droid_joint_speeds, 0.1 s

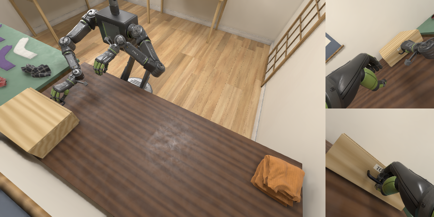R joints 74 9 -94 68 -10 -61 97, 711 5 70, 70 -3 -71, 71 2 70, 0, tips 14 35 124, 21 51 123, 4 50 122, -12 55 120, -29 57 110. L joints 54 55 -28 138 47 -88 47, 458 205 234, 41 -7 -91, -89 17 -42, 34, tips 15 -22 124, 21 -71 125, 4 -72 125, -12 -71 121, -27 -74 109. Torso joints 315. Base. Camera 903 868 886, -51 -24 -83, -49 87 5

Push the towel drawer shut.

[0.00, 0.03, 0.00, 0.07, 0.00, -0.04, -0.01, 0.74, 0.003, -0.047, 0.000, 0.000, 0.029, 0.002, 0.006, 0.052, 0.006, -0.005, 0.029, 0.006, 0.002, 0.021, -0.003, 0.00, 0.00, 0.00, 0.00, 0.00, 0.00, 0.00, 0.64, 0.000, 0.000, 0.000, 0.000, 0.000, 0.000, 0.000, 0.000, 0.000, 0.000, 0.000, 0.000, 0.000, 0.000, 0.000, 0.000, 0.000, 0.000, 0.00]
